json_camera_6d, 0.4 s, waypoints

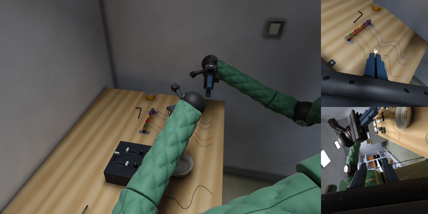R 213 -74 983, -19 69 -69, 5 71 70, 38. L 69 25 929, -17 16 97, 96 -21 20, 2. Camera 758, -2 -81 -59
{"right": {"position": [0.213, -0.074, 0.983], "rotation": [-0.980, -0.098, 0.173, 0.052, 0.713, 0.700], "gripper": 0.038}, "left": {"position": [0.069, 0.025, 0.929], "rotation": [-0.235, -0.965, 0.118, 0.958, -0.209, 0.197], "gripper": 0.002}}

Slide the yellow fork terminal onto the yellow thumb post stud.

{"right": {"position": [0.220, -0.082, 0.988], "rotation": [-0.982, -0.091, 0.166, 0.053, 0.713, 0.700], "gripper": 0.041}, "left": {"position": [0.024, -0.011, 0.984], "rotation": [-0.511, -0.859, 0.037, 0.755, -0.428, 0.497], "gripper": 0.000}}
